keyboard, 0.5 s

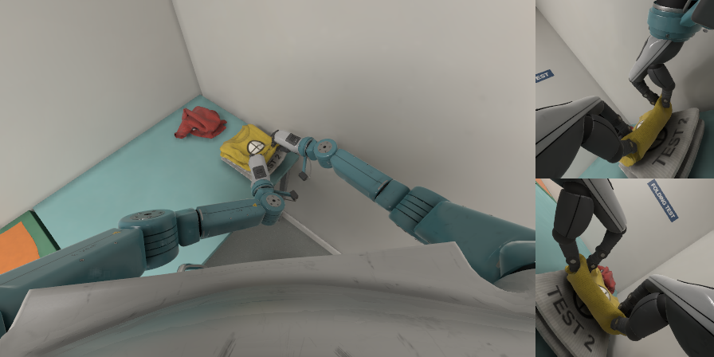R 29 593 485, -30 83 47, -74 -51 43, 1, tips 18 34 124, 22 51 126, 5 49 126. L -38 595 402, -16 77 62, 27 64 -72, 1, tips 14 -33 124, 21 -49 125, 4 -51 126. Base. Head -6 60. Camera 689, 0 87 50, 100 0 0

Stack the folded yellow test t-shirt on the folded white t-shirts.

R> d7 f14 s6 x1 L> d7 f13 s5 i1 j1 x1
